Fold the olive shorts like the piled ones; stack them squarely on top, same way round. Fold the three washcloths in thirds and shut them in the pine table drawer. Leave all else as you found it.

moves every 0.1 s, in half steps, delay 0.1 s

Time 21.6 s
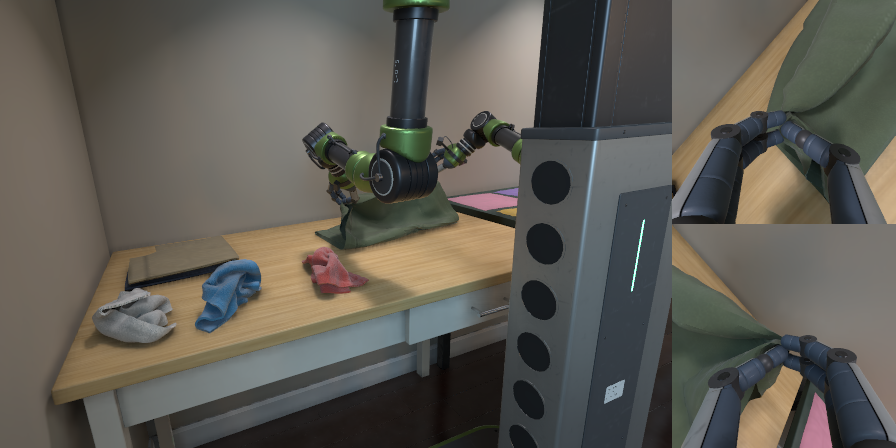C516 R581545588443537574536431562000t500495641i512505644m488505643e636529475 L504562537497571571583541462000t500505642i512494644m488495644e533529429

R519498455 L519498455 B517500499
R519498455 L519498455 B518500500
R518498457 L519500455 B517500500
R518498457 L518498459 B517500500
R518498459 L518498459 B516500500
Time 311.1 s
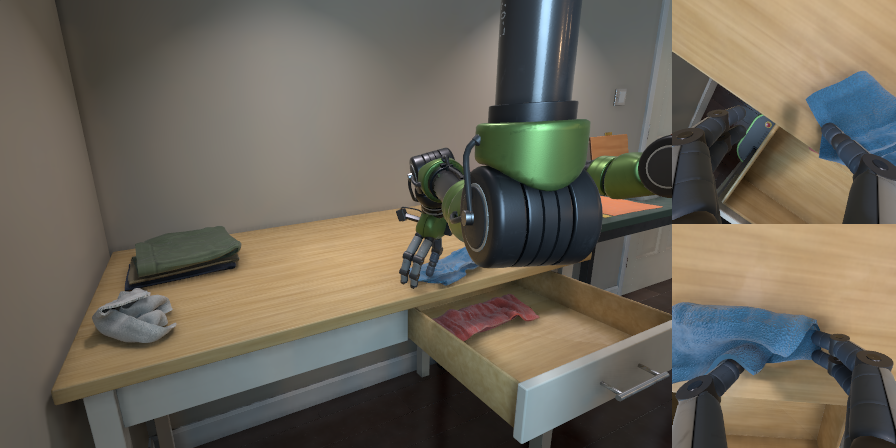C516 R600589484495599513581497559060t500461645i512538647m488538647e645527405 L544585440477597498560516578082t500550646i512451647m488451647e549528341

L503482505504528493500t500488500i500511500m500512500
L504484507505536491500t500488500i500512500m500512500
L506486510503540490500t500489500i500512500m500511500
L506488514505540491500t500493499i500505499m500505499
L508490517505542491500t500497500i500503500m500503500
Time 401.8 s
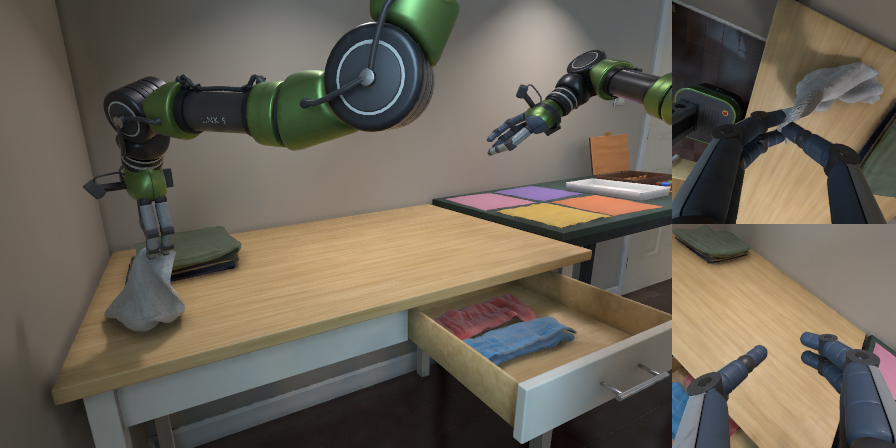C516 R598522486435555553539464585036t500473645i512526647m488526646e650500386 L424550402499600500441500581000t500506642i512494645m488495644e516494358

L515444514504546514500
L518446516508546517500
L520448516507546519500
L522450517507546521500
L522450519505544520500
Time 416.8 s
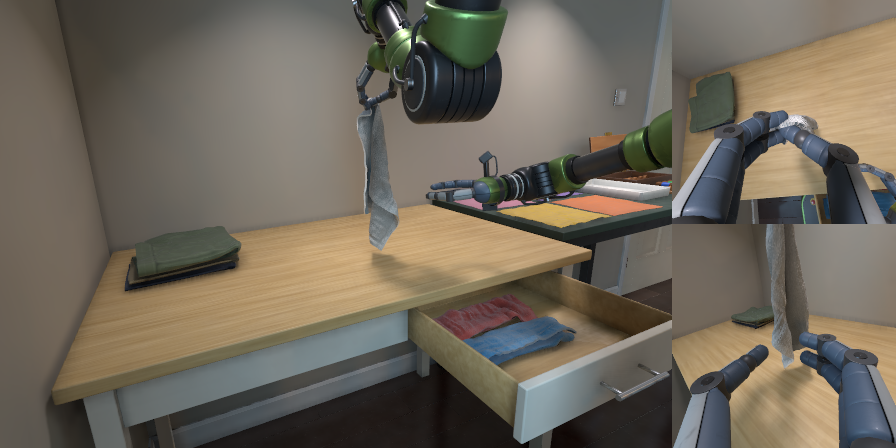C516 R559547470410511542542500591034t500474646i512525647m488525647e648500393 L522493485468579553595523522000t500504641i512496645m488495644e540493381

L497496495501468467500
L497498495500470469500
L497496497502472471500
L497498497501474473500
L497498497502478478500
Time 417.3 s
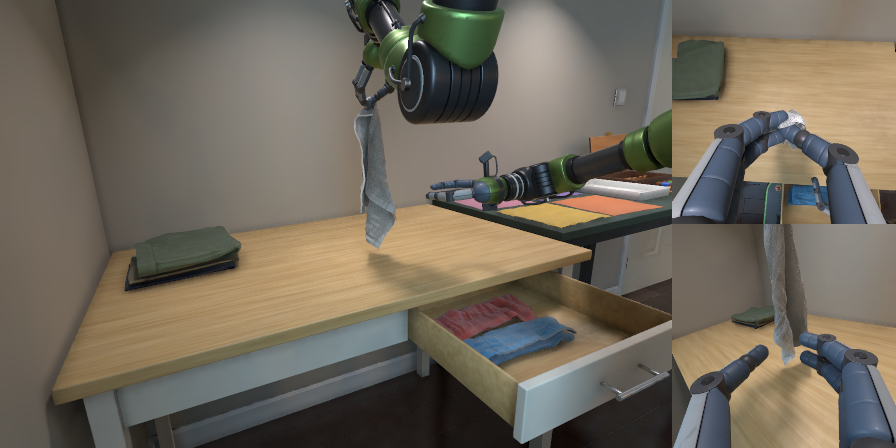C516 R559547470410511542542500591034t500474646i512525647m488525647e648500393 L522493485475584548591503542000t500504641i512496644m488495644e539493381

L497498495502480480500
L499498496502484486500
L501498496501488488500
hold
L501498498
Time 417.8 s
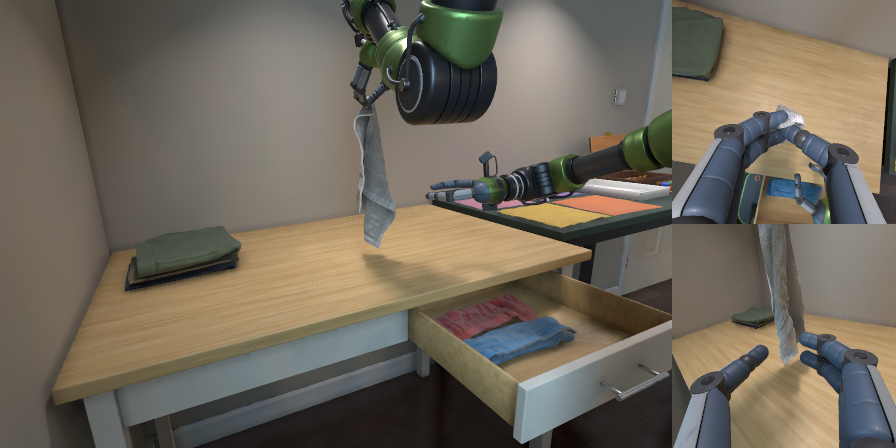C516 R559547470410511542542500591034t500474646i512525647m488525647e648500393 L522493484480586546585492552000t500504641i512496644m488495644e538493380

hold
hold
hold
hold
hold
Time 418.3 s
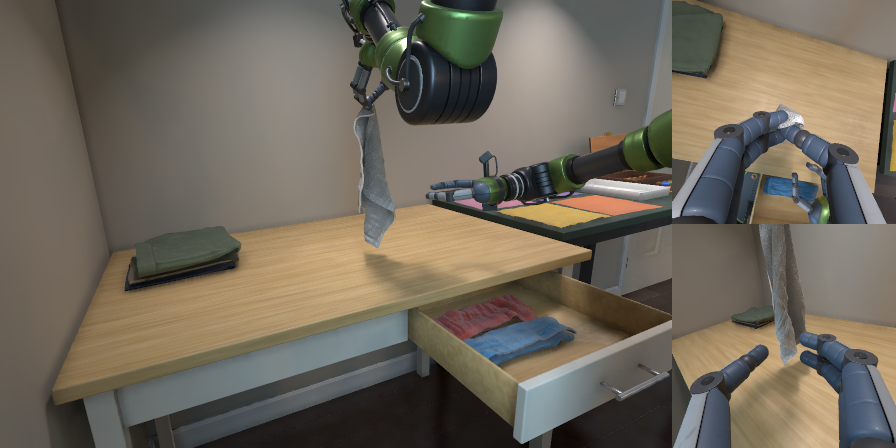C516 R559547470410511542542500591034t500474646i512525647m488525647e648500393 L521493485480587546585491553000t500504641i512496644m488495644e538493380

hold
R501498498499498502500
hold
hold
R501498498500500500500
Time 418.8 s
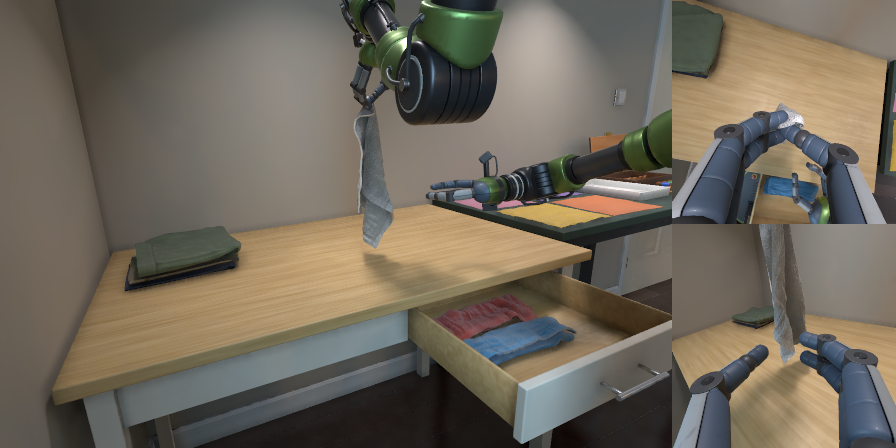C516 R559547470410510541542500591034t500474646i512525647m488525647e648500394 L521493485480587546585492553000t500504641i512496644m488495644e538493380

hold
hold
hold
hold
hold
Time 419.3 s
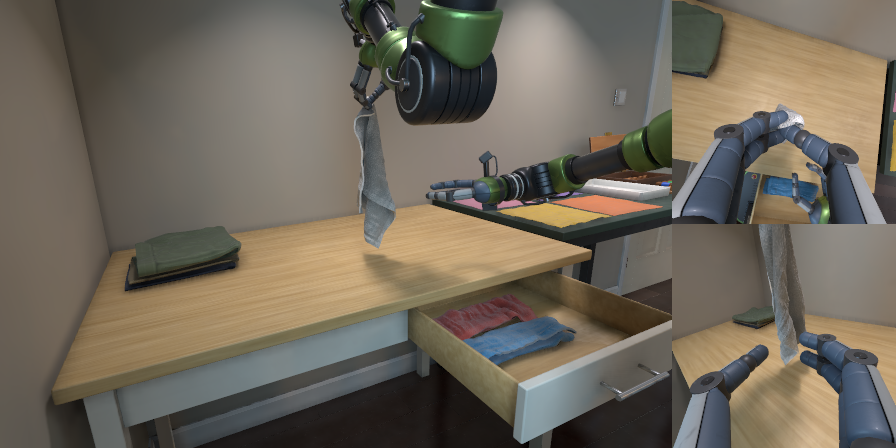C516 R559547470410510542542500591034t500474646i512525647m488525647e648500393 L521493484480587546585492553000t500504641i512496644m488495644e538493380

hold
L501498498500498500500
L501498498500496500500
L501498496500492500500
L501498496500488500500
L501498496500484500500
L499498496500482500500
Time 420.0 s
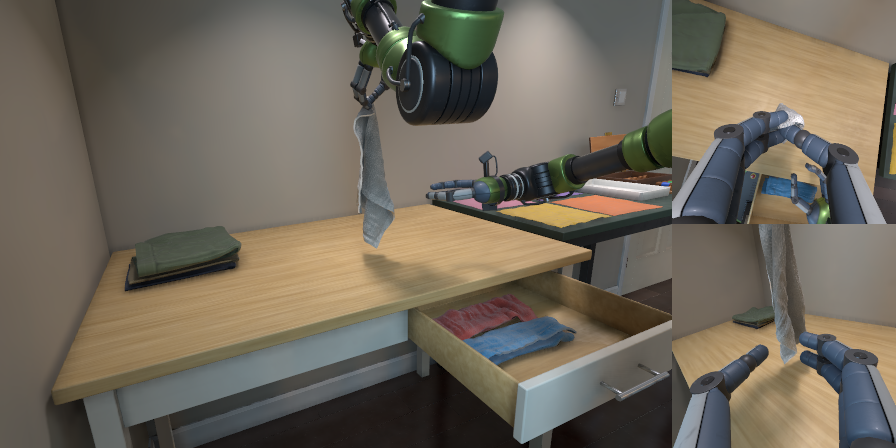C516 R559547470410510542542500591034t500474646i512525647m488525647e648500393 L521493484478587545582492556000t500504641i512496644m488495644e539493380

L499498496500478500500
L499498496500476500500
L499498496500474500500
L499498498502474501500
L499498498502472501500
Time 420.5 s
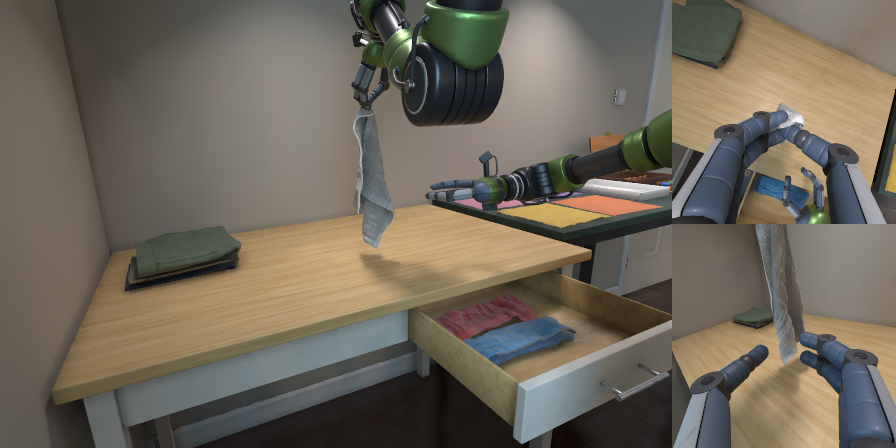C516 R559547470410510542542500591034t500474646i512525647m488525647e648500393 L521493484472587541573492568000t500504641i512496644m488495644e541494379

L499498498502472501500
L499498496500472500500
L499498496500472500500
L499498496500472500500
L499498496500472500500
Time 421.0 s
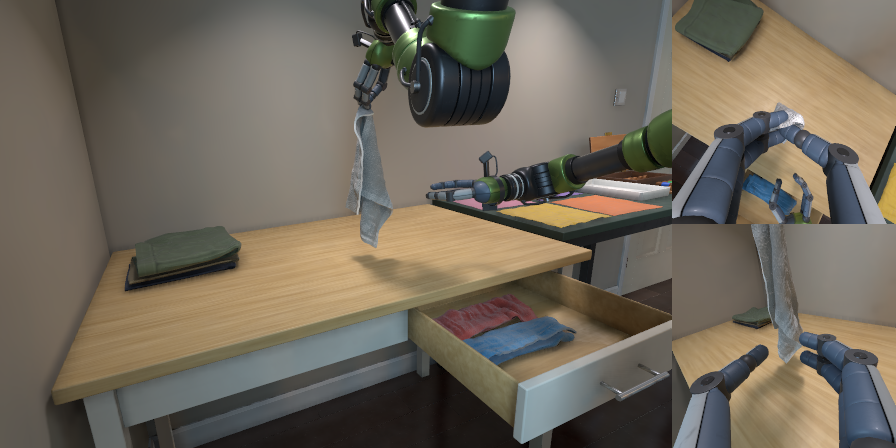C516 R559547470410510542542500591034t500474646i512525647m488525647e648500393 L520493484465587535559492580000t500504641i512496644m488495644e543494379

L499498498502472501500
L499498498502472501500
L499498498499472502500
L499498496499472502500
L499498496500474500500
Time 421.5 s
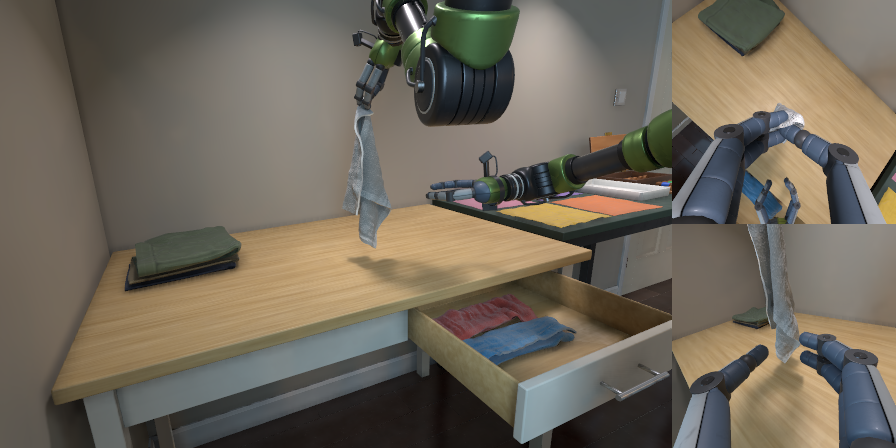C516 R559547470410510542542500591034t500474646i512525647m488525647e648500393 L520493483459587528543492590000t500504641i512496644m488495644e544493381

L499498496500474500500
L499498498500474500500
L499498498500472500500
L499498498502472501500
L497498497502472501500
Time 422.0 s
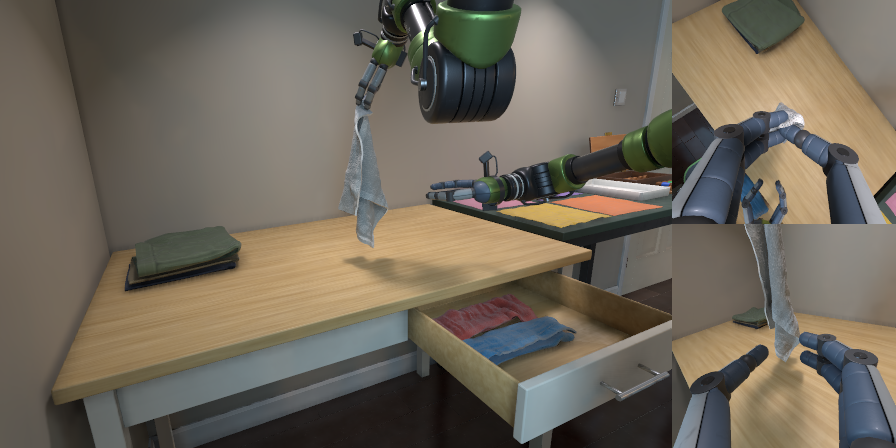C516 R559547470410510542542500591034t500474646i512525647m488525647e648500393 L519493483454587519525492597000t500504641i512496644m488496644e546493383

L499498498502474501500
L499498496500476500500
L499498496500480500500
L499498496500484500500
L499498498500488500500
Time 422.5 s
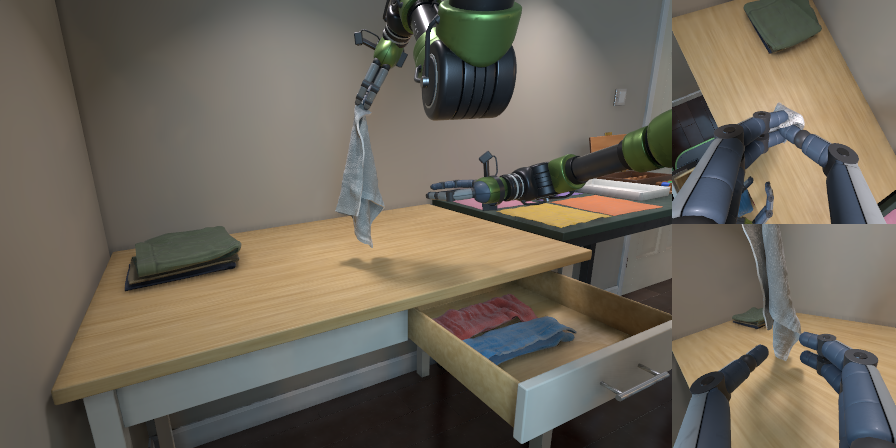C516 R559547470410510542542500591034t500474646i512525647m488525647e648500393 L519493483452587513510491599000t500504641i512496644m488496644e547492385

L499498498500490500500
hold
hold
hold
hold
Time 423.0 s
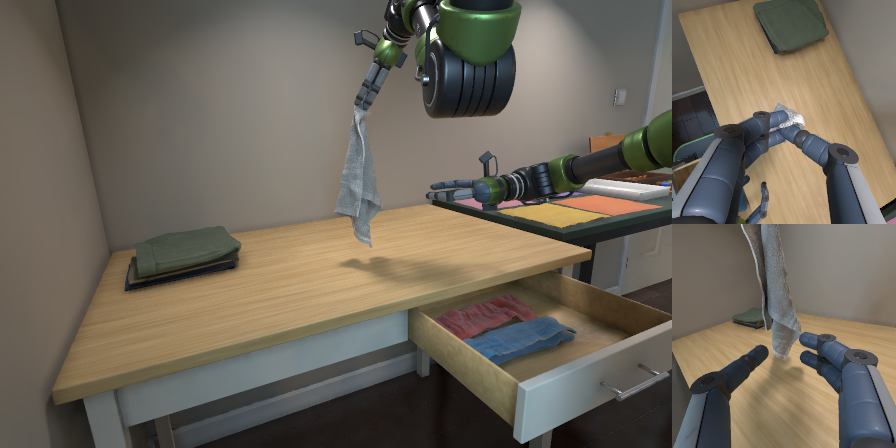C516 R559547470410510542542500591034t500474646i512525647m488525647e648500393 L519493483451587510505492599000t500504641i512496644m488496644e547491386

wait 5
R495500495500502500500t500503499i500498500m500498500
R486502492t500507498i500495499m500495499
R475504487500506500500t500503499i500498499m500498499
R465506484500506500500t500499500i500499500m500499500
R454508479500510500500
R444510476500510500500t500498501
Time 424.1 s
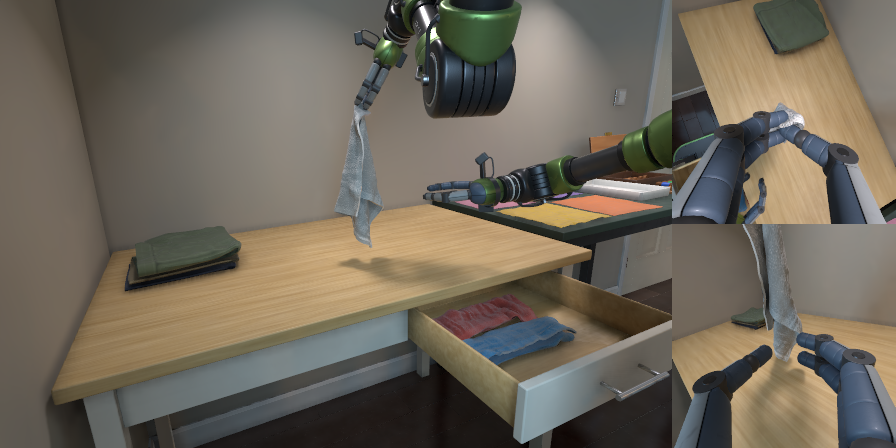C516 R555547469411510544544500590028t500477645i512522646m488522646e648500393 L519493483451587510505492599000t500504641i512496644m488496644e547491386

R436512476500512500500
R432512477500514500500
R431512481500514500500
R430512484500514500500
R430512491502514501500
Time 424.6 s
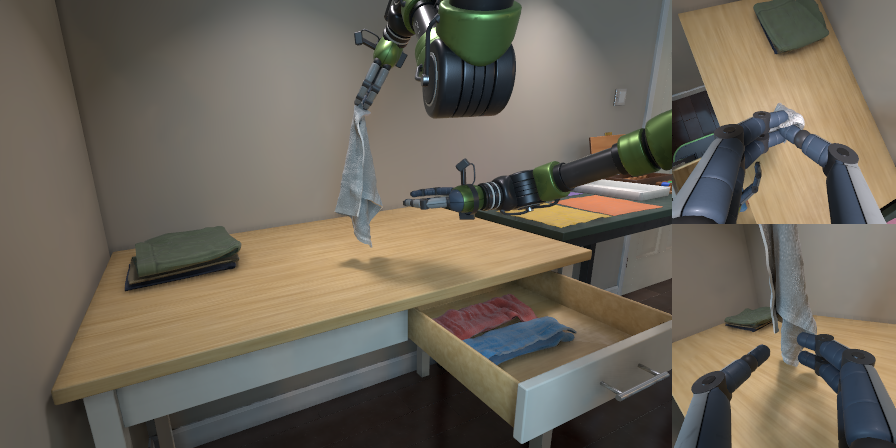C516 R543550465415510552552500585030t500476646i512523647m488523646e646500394 L518493483451587510505492599000t500504641i512496644m488496644e547491386

R431514495500516500500
R438512499500514500500
R447508504501514498500
R459506507501510498500
R469502506501508498500
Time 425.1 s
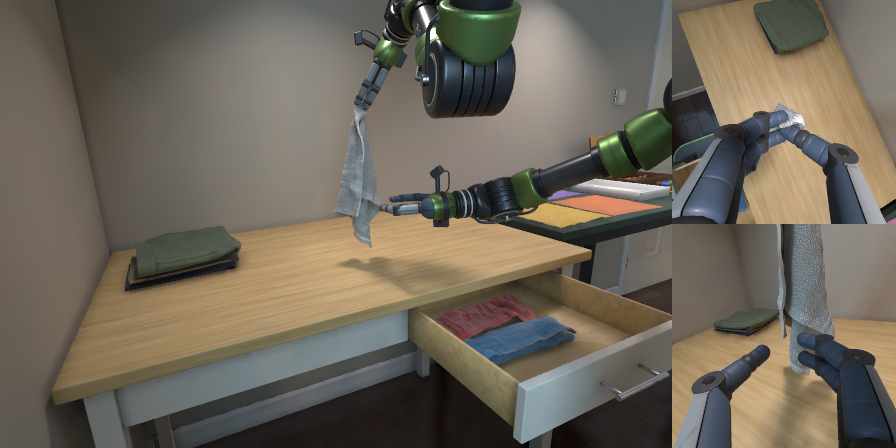C516 R530552465421510560561500580030t500476646i512523647m488523646e639499399 L518493483451587510505492599000t500504641i512496644m488496644e547491386

R482500505500506500500
hold
hold
hold
hold
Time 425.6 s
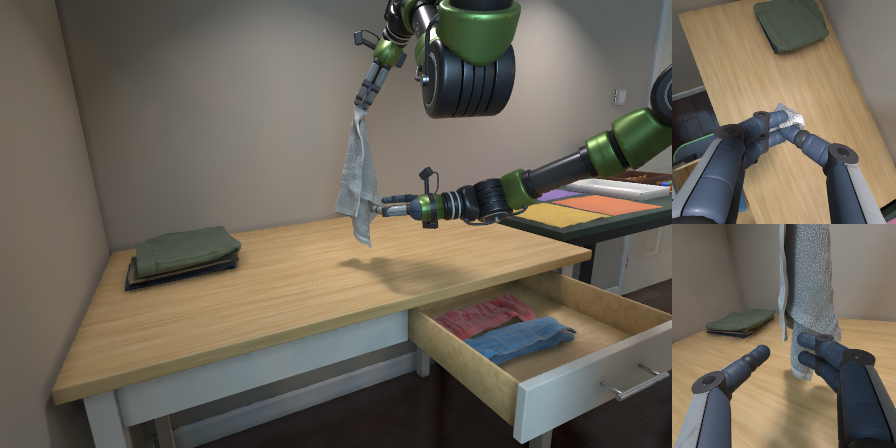C516 R527553466423510562563500578030t500476646i512523647m488523646e637499400 L518493483451587510505491599000t500504641i512496644m488496644e547491386

R496500499t500505500i500496500m500496500
R493500502500502500500i500495500m500495500
R486502504500504500500t500505500i500495500
R481504507500506500500t500503499i500497499
R476504510500510500500t500508497i500494498m500494498
R471504513500512500500t500503499i500498499m500498499
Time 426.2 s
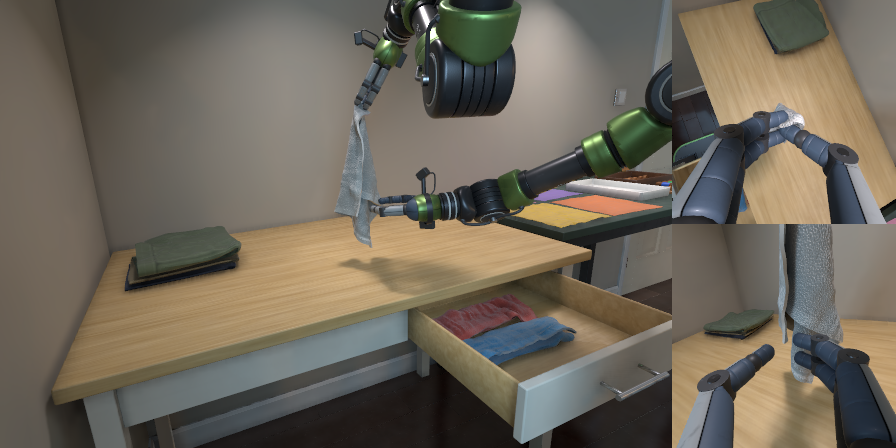C516 R525553467424510564564500577019t500482645i512517646m488518646e634498402 L518493483451587510505492599000t500504641i512496644m488496644e547491386

R470504517500512500500t500505499i500496500m500496499
R470504519500512500500t500497501i500502501m500502501
R469504520500512500500t500497501
R471504521500512500500
R471504523t500498501
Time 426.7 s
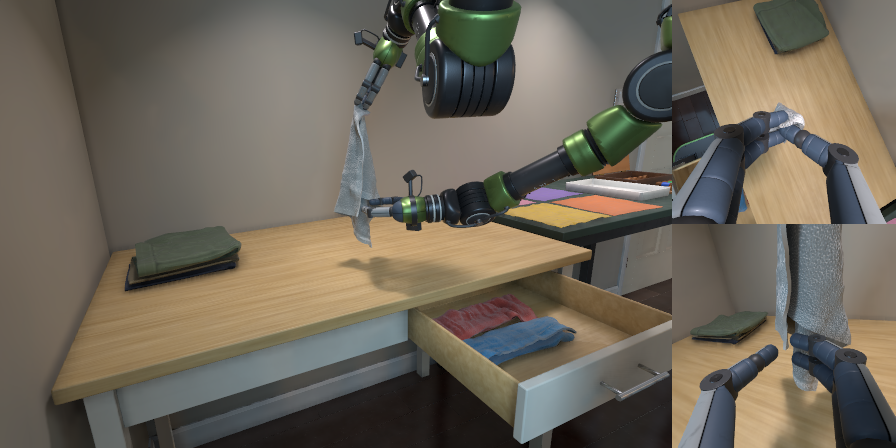C516 R519554472430510571571500570016t500483645i512516646m488517646e626496406 L518493483451587510505491599000t500504641i512496644m488496644e547491386

R473502523500506500500
R472502525
R474500526
R477500525
R481498522
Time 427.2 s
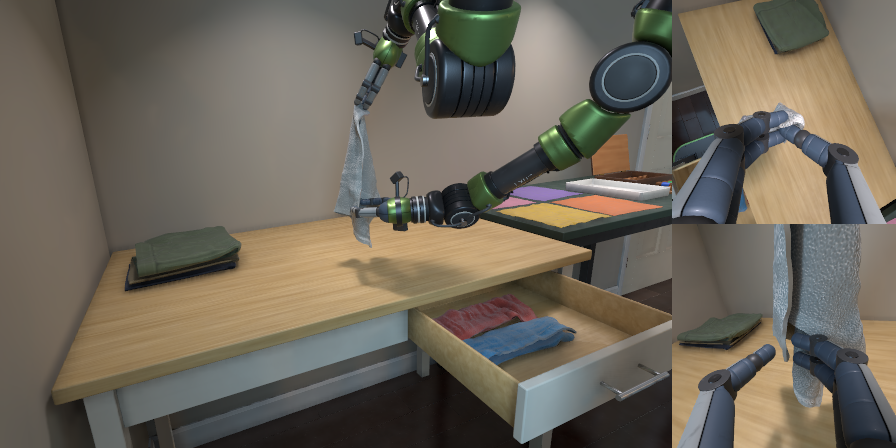C516 R513555477432510572573500569018t500482645i512517646m488517646e617491412 L518493483451587510505491599000t500504641i512496644m488496644e547491386

R485498517
R490498512
L503498497
R499498502
hold
